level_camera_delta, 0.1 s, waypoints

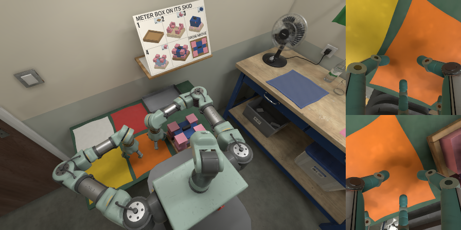R -100 940 474, 1 100 0, 86 -1 -50, 60, tips 0 -38 146, 33 19 147, -33 19 147. L -236 940 396, 0 100 0, 0 0 100, 59, tips 0 38 147, 33 -19 146, -33 -19 147. Base. Camera 993, 0 81 59, 100 0 0

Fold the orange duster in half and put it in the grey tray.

R500503500500500500501t500499500i500501500m500500500 L500503500500500500499t500500500i499501500m501501500 B500500500
